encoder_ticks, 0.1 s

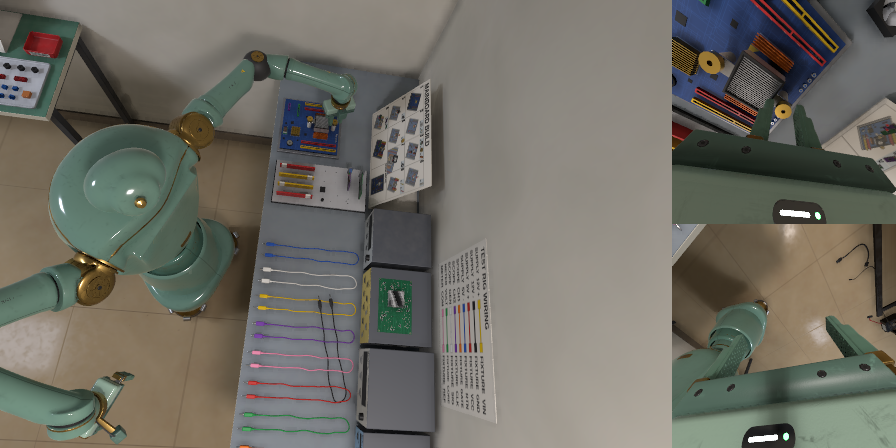R joints 38 143 -29 124 158 -84 25, 300 -457 276, 0 0 -100, 0 -100 0, 110. L joints 61 87 -54 74 121 -102 152, 411 651 79, 0 0 -100, 71 71 0, 29. Torso joints 233. Base. Camera 602 -193 1371, -1 34 -94, 90 42 14
2475,3675,1714,3462,3847,1090,2336,110,2746,3036,1432,2884,3422,893,3782,29,233,0,0,2048

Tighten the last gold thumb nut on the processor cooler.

2475,3675,1714,3462,3847,1090,2336,110,2746,3036,1432,2884,3423,891,3891,10,233,0,0,2048
